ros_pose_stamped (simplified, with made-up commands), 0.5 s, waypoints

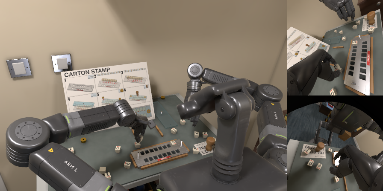R 443 -200 109, 0 0 -100, -87 49 0, 15, tips 15 26 124, 15 68 126, 6 43 74, -10 40 66, -21 39 59. L 454 53 84, 3 -3 -100, -66 75 -4, 9, tips 15 -30 125, 15 -62 126, 6 -45 63, -10 -42 56, -22 -41 51. Base. Camera -206 332 723, 78 -34 -52, -38 -92 4
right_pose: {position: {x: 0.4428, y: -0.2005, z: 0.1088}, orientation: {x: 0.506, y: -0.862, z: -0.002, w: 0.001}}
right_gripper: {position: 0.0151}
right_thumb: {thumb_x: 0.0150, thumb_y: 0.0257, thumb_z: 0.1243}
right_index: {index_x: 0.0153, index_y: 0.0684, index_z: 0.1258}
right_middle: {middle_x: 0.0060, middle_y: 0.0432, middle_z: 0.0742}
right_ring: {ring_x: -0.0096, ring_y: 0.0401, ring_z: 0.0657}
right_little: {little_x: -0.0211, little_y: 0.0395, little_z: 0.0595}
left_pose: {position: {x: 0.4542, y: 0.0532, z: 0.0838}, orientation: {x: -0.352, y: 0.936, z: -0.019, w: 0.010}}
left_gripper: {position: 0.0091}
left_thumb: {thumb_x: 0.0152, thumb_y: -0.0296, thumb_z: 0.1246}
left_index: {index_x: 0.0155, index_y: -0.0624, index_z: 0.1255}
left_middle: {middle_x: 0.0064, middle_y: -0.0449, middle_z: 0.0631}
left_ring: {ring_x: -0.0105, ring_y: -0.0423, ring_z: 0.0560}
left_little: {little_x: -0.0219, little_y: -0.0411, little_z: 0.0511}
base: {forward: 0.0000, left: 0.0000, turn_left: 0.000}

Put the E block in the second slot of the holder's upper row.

right_pose: {position: {x: 0.4428, y: -0.2005, z: 0.1088}, orientation: {x: 0.507, y: -0.862, z: -0.002, w: 0.001}}
right_thumb: {thumb_x: 0.0151, thumb_y: 0.0251, thumb_z: 0.1243}
right_index: {index_x: 0.0151, index_y: 0.0688, index_z: 0.1257}
right_middle: {middle_x: 0.0058, middle_y: 0.0435, middle_z: 0.0739}
right_ring: {ring_x: -0.0098, ring_y: 0.0394, ring_z: 0.0659}
right_little: {little_x: -0.0209, little_y: 0.0395, little_z: 0.0594}
left_pose: {position: {x: 0.4255, y: 0.0370, z: 0.0754}, orientation: {x: -0.651, y: 0.759, z: -0.014, w: 0.015}}
left_gripper: {position: 0.0000}
left_thumb: {thumb_x: 0.0162, thumb_y: -0.0435, thumb_z: 0.1206}
left_index: {index_x: 0.0174, index_y: -0.0497, index_z: 0.1217}
left_middle: {middle_x: 0.0063, middle_y: -0.0447, middle_z: 0.0633}
left_ring: {ring_x: -0.0107, ring_y: -0.0425, ring_z: 0.0558}
left_little: {little_x: -0.0215, little_y: -0.0411, little_z: 0.0510}
base: {forward: 0.0001, left: 0.0000, turn_left: 0.000}
